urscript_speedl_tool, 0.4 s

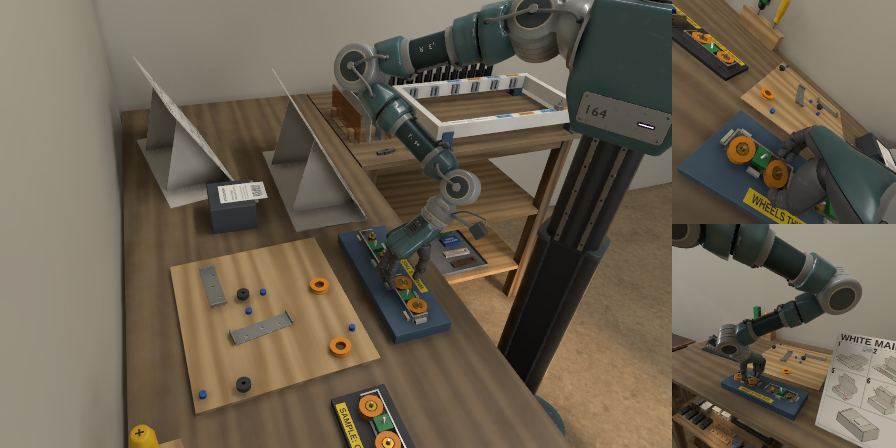R 172 698 745, 0 100 0, -94 1 -35, 43, tips 14 17 125, 24 75 126, 6 75 125, -10 42 57, -22 42 51. Base. Camera 754, 3 60 80, 100 -4 0

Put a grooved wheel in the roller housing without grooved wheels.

speedl(in_tool([-0.001, 0.001, -0.011, 0.00, 0.00, 0.00]), a=5)
rq_move(132)
set_thumb([0.001, 0.003, 0.000])
set_index([0.000, 0.000, 0.000])
set_middle([0.000, 0.000, 0.000])
set_ring([0.000, -0.005, 0.017])
set_little([0.002, -0.005, 0.013])
set_base([0.000, 0.000, 0.000])
